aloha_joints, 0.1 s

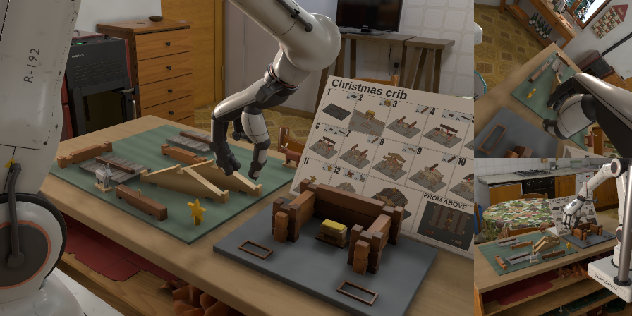R joints 11 13 108 17 81 -147, 543 37 136, 10 -1 -99, -3 100 -1, 32, tips 22 39 177, 34 92 178, 9 93 178, -14 57 94, -30 55 85. Torso joints 474. Base. Camera -101 -455 502, 72 57 -39, 62 -78 1
[0.194, 0.232, 1.885, 0.299, 1.408, -2.560, 0.23, 0.022, 0.039, 0.177, 0.034, 0.092, 0.178, 0.009, 0.093, 0.178, -0.014, 0.057, 0.094, -0.030, 0.055, 0.085, 0.474, 0.000, 0.000, 0.000]

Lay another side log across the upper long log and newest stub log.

[0.089, 0.214, 1.910, 0.361, 1.339, -2.466, 0.20, 0.022, 0.041, 0.177, 0.034, 0.091, 0.178, 0.009, 0.092, 0.178, -0.014, 0.057, 0.093, -0.030, 0.055, 0.084, 0.474, 0.000, 0.000, 0.000]
